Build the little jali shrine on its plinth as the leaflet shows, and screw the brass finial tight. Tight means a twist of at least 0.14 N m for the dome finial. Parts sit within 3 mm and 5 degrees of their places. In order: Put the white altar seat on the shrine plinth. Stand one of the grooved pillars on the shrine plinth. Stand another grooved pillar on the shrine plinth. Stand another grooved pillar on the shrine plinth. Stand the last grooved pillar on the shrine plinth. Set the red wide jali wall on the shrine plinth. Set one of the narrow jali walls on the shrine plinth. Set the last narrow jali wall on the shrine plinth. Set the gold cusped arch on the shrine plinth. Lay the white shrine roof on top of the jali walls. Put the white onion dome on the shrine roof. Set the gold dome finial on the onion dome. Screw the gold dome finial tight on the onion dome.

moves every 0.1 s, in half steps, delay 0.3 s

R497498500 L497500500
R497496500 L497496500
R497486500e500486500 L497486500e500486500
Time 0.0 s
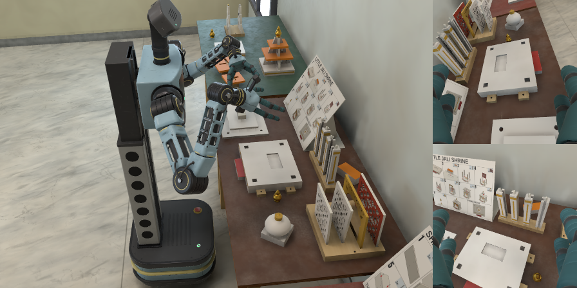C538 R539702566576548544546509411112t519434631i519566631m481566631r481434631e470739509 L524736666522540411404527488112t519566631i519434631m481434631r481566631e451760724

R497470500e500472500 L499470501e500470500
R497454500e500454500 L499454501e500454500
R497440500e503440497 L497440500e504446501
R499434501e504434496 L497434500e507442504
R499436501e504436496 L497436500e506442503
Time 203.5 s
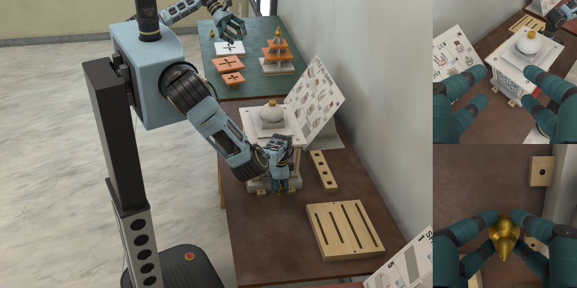C538 R551782544502600500491500600011t519486630i519513631m481513630r481486631e518699479 L517680659558557442429500429037t519527631i519473631m481473631r481527631e419672660

R497358500499498501500
R492360509499494501500
R479372527499482501500
R464394549499470501500
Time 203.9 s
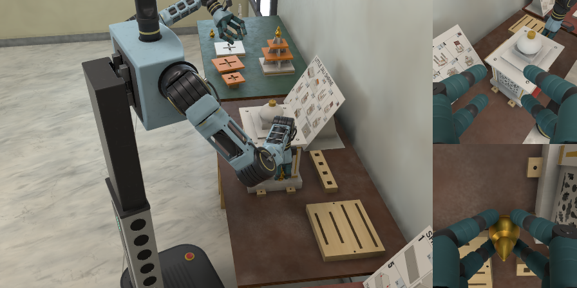C538 R551759542502600501491500600011t519486630i519513631m481512630r481486630e522693471 L517680659558557442429500429037t519527631i519473631m481473631r481527631e419672660

R452414568499460501500
R447428576499454501500
R448434582499452501500
R450438582499450501500
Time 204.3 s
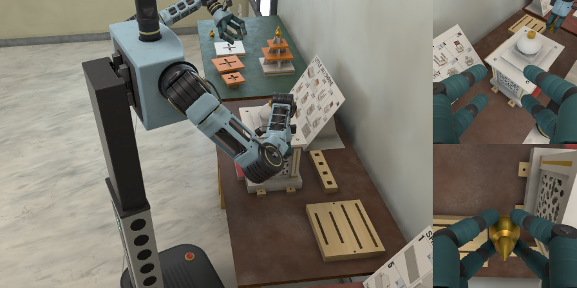C538 R547740547502600501480500598011t519486630i519513631m481512630r481486630e526690475 L517680659558558442429500429037t519527631i519473631m481473631r481527631e419672660

R459438581499450501500e534466585
R470438584500450500500e541444583
R489438584500452500500e543432584
R509438586500452500500
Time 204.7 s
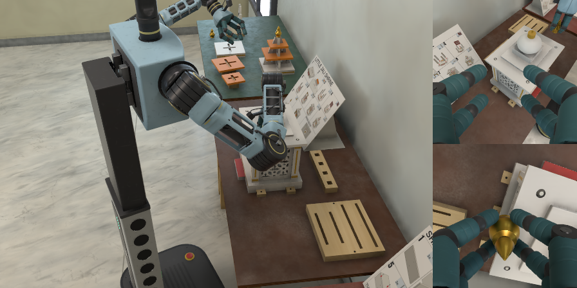C538 R540730559501600500458501591011t519486630i519513631m481512630r481486630e529689484 L517680659558558442429500429037t519527631i519473631m481473631r481527631e419672660

R523438585501452501500
R533436586501452501500
R537438585501452501500
R538440583500452500500
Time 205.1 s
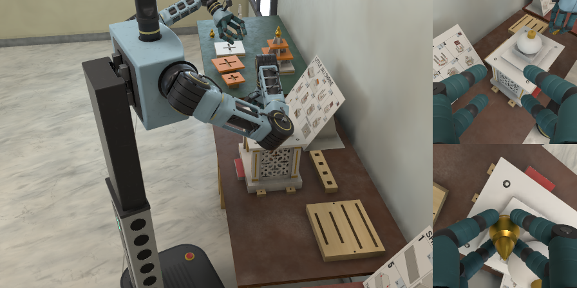C538 R538719575501600499432501573011t519486630i519513631m481512630r481486630e536677502 L517680659558558442429500429037t519527631i519473631m481473631r481527631e419672660

R533456573501458499500
R525484555501468499500
R516504533503480497500
R509510514
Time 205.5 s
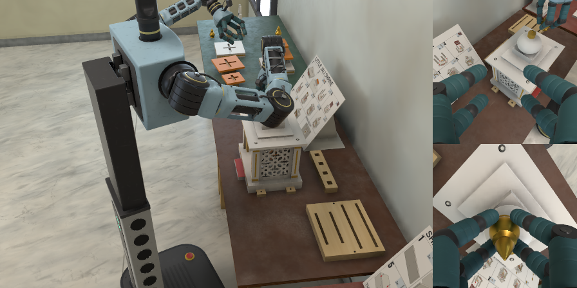C538 R544710590500600499415501552011t519486630i519513631m481512630r481486630e535668517 L517680659558558442429500429037t519527631i519473631m481473631r481527631e419672660

hold
hold
hold
hold
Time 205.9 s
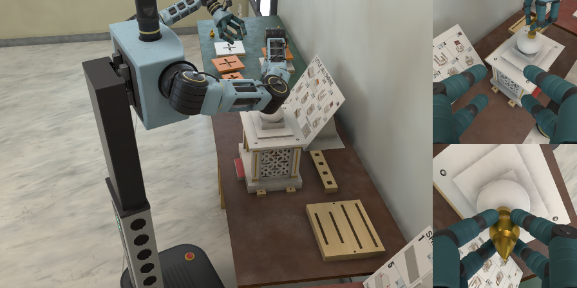C538 R547710596501600499409501542011t519486630i519513631m481512630r481486630e534666521 L517680660558558442429500429037t519527631i519473631m481473631r481527631e419672660

hold
hold
hold
R497498494
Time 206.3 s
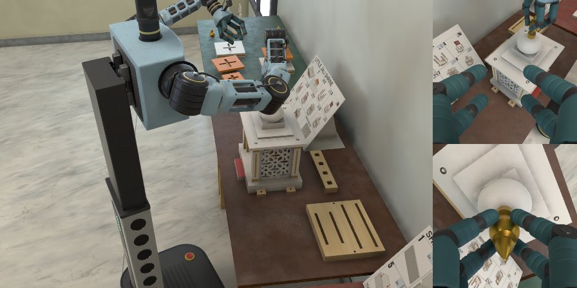C538 R547710596501600500409501542011t519486630i519513631m481512630r481486630e534666521 L517680659558558442429500429037t519527631i519473631m481473631r481527631e419672660

hold
hold
R498498496
hold
hold
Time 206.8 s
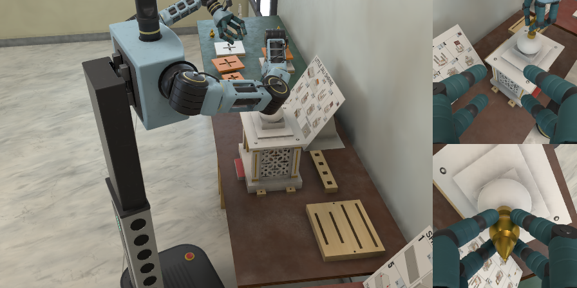C538 R547710596501600500409501542011t519486630i519513631m481512630r481486630e534666521 L517680659558558442429500429037t519527631i519473631m481473631r481527631e419672660

R500502497500498503500
R501508499i500492497r500506499
R501510499
R501510499501500501500
R500510497
R498510496
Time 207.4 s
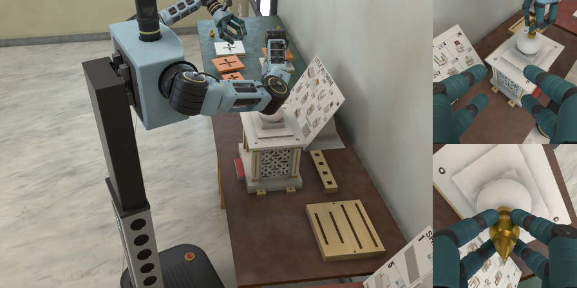C538 R547711596500600500409500542010t519486630i519513631m481512630r481486631e534666521 L517680659558558442429500429037t519527631i519473631m481473631r481527631e419672660

R498508496
hold
hold
hold
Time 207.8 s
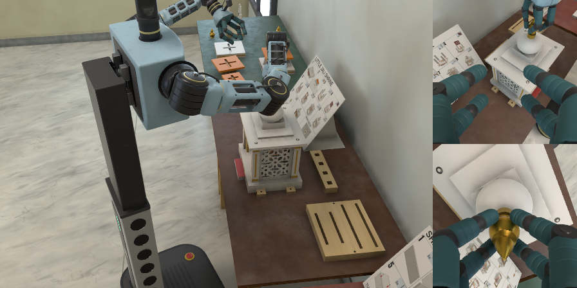C538 R547713596499600500409499542010t519486630i519513631m481512630r481486631e534667521 L517680659558558442429500429037t519527631i519473631m481473631r481527631e419672660

R498502496500542500500
R500502497499584501500
R500502497499616501500
R500502497499630501500
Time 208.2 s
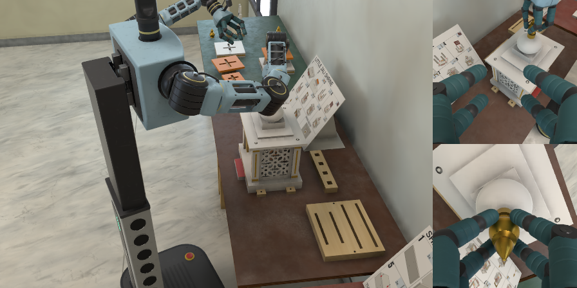C538 R547713596500600500411500546010t519486630i519513631m481512630r481486631e534667521 L517680659558558442429500429037t519527631i519473631m481473631r481527631e419672660

R500502497500634500500
R498502496500634500500
R500502497500634500500
R500502497500636500500e489512509
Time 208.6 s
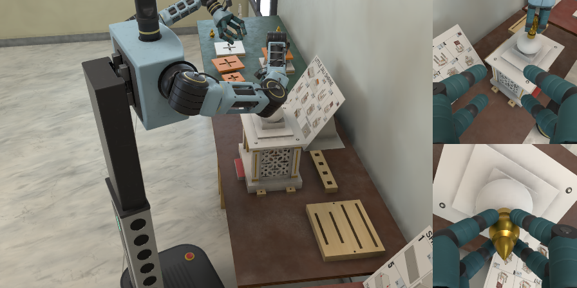C538 R547713596499600500459500591010t519486630i519513631m481512630r481487631e532670522 L517680659558558442429500429037t519527631i519473631m481473631r481527631e419672660

R500502497499636501500i501493497m501496499r501506497
R500502497499636501500
R500502497500636500500
R500502497499636499500
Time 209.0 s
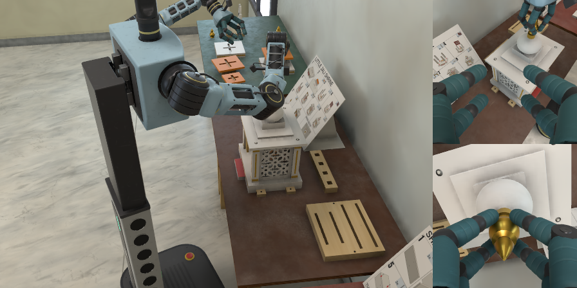C538 R547713596499600500533500595010t519486630i519513631m481512630r481487631e530672523 L517680659558558442429500429037t519527631i519473631m481473631r481527631e419672660

R498502496499636499500
R498502496500634500500
R498502496500634500500
R498502496500634500500
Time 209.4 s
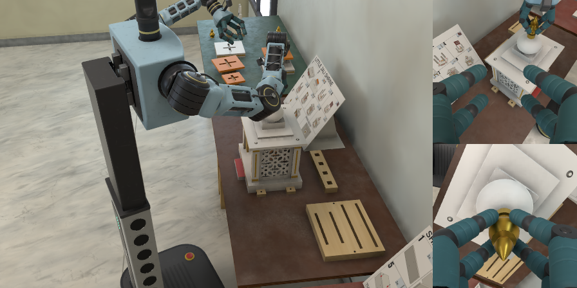C538 R547713596499600500589501546010t519486630i519512630m481512630r481486630e527675524 L517680659558558442429500429037t519527631i519473631m481473631r481527631e419672660

R498502496500636500500e481516512
R498502496499636499500e489508509
R498502496499636499500
R498502496499636501500t500503499i501496498m501497499r501504498e497500503
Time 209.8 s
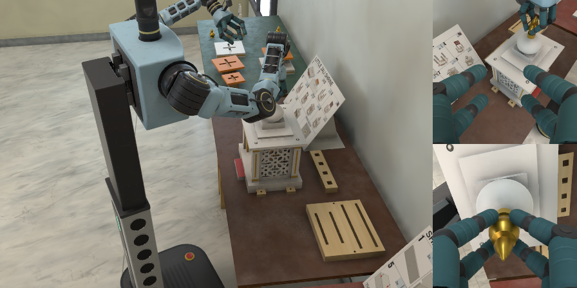C538 R547713596499600500596501474010t519486630i519512630m481512630r481486630e524679526 L517680659558558442429500429037t519527631i519473631m481473631r481527631e419672660

R498502496500636500500t500501500i500499500m500499500r500502500
R498502496500628500500t500499500i500501500m500501500r500499500
R498502496500592500500t500496500i500503500m500503500r500497500e490506508
R500500497500552500500t500495500i500505500m500505500r500495500
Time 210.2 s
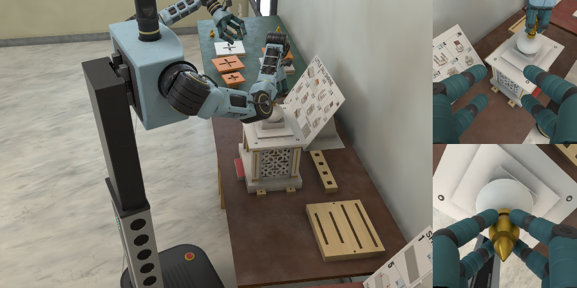C538 R547713596499600500552501414010t519486630i519513630m481513630r481486630e523680526 L517680659558558442429500429037t519527631i519473631m481473631r481527631e419672660

hold
Rm500503500
Rt500499500i500503500m500503500r500498500
Rt500499500i500503500r500498500
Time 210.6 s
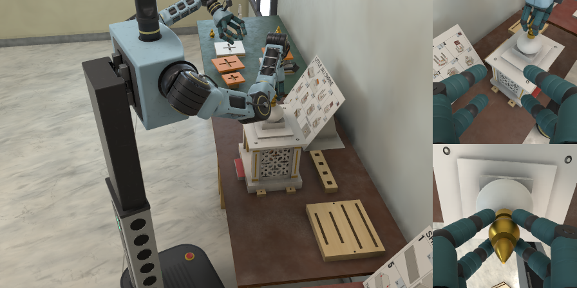C538 R548713596499600500514500401019t519481631i519516630m481517630r481482631e522681527 L517680660558558442429500429037t519527631i519473631m481473631r481527631e419672660

R498500496500476500500t500499500m500503500
R498500496500432500500i500502501m500502501
R498498496500392500500t500499501
R498498496500368500500
